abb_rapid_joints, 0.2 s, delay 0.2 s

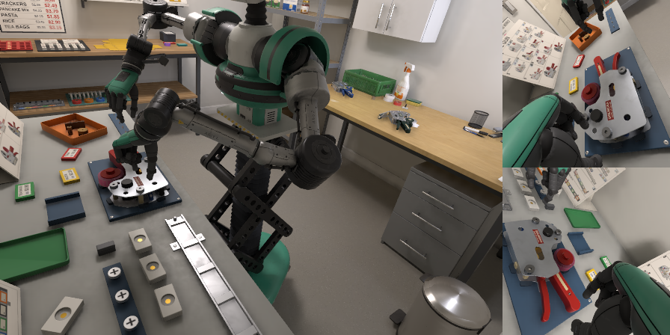R joints 119 69 -121 137 66 -48 44, 391 -132 144, 0 2 -100, 84 55 1, 19, tips 15 23 125, 15 71 126, 7 43 74, -10 40 66, -21 39 59. L joints 40 52 -33 111 84 -77 -32, 445 159 121, 1 0 -100, -31 95 0, 25, tips 15 -19 124, 15 -75 125, 6 -44 74, -9 -40 66, -21 -38 58. Torso joints 300. Base. Camera 632 815 537, -54 -67 -51, -81 58 10
T_ROB_R: MoveAbsJ [118.7,69.4,-120.5,137.0,65.8,-48.5,44.1], vmax, fine, tool0;
T_ROB_R: g_MoveTo 19.5;
T_ROB_R: Set_thumb [14.8,22.7,124.5];
T_ROB_R: Set_index [15.0,71.1,125.6];
T_ROB_R: Set_middle [6.7,43.3,73.9];
T_ROB_R: Set_ring [-9.7,40.0,66.1];
T_ROB_R: Set_little [-21.4,39.1,59.5];
T_ROB_L: MoveAbsJ [40.5,51.7,-32.8,111.2,83.8,-77.1,-32.0], vmax, fine, tool0;
T_ROB_L: g_MoveTo 25.1;
T_ROB_L: Set_thumb [15.0,-19.0,124.1];
T_ROB_L: Set_index [15.0,-74.7,125.2];
T_ROB_L: Set_middle [6.5,-43.5,73.7];
T_ROB_L: Set_ring [-9.5,-39.9,65.6];
T_ROB_L: Set_little [-21.3,-38.3,58.4];
Set_torso [300.2];
Set_base [0.0,0.0,0.0];

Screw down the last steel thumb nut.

T_ROB_R: MoveAbsJ [118.7,69.3,-120.5,137.0,65.8,-48.5,44.1], vmax, fine, tool0;
T_ROB_R: g_MoveTo 19.7;
T_ROB_R: Set_thumb [14.5,22.4,124.3];
T_ROB_R: Set_index [15.0,71.2,125.6];
T_ROB_R: Set_middle [6.6,44.2,73.6];
T_ROB_R: Set_little [-21.1,39.3,59.8];
T_ROB_L: MoveAbsJ [23.9,73.7,-18.0,122.7,86.6,-64.2,-13.6], vmax, fine, tool0;
T_ROB_L: g_MoveTo 25.6;
T_ROB_L: Set_thumb [15.1,-18.9,124.1];
T_ROB_L: Set_index [15.0,-74.4,125.2];
T_ROB_L: Set_middle [6.5,-43.6,73.3];
T_ROB_L: Set_little [-21.3,-39.3,59.4];
Set_base [-0.1,0.1,0.0];
